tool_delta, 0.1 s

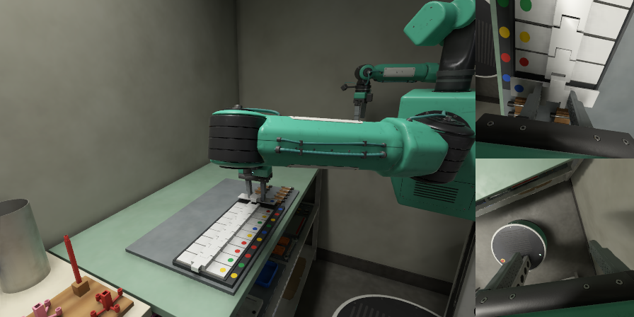R 591 198 1213, 0 100 0, 61 0 79, 110. L 54 402 812, 5 99 10, -89 0 46, 41. Base. Camera 465, -1 30 95, 100 4 0

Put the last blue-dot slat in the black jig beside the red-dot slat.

R500500500 L501500505500500500490 B500500500
